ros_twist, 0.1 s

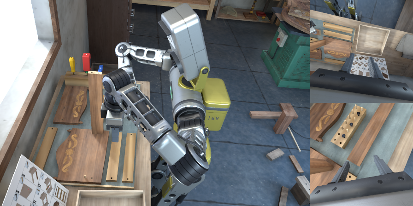R 318 -184 92, 30 -44 -84, -77 -63 5, 72. L 319 286 489, -1 -1 -100, 3 100 -1, 42. Base. Camera 282 883 1166, -9 -74 -67, -99 2 11

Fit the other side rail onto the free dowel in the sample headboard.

right_twist: {linear: {x: 0.050, y: -0.281, z: -0.019}, angular: {x: -0.06, y: -0.10, z: -1.16}}
right_gripper: {position: 0.072}
left_twist: {linear: {x: 0.000, y: 0.000, z: 0.000}, angular: {x: 0.00, y: 0.00, z: 0.00}}
left_gripper: {position: 0.042}
cmd_vel: {linear: {x: 0.000, y: 0.000}, angular: {z: 0.00}}
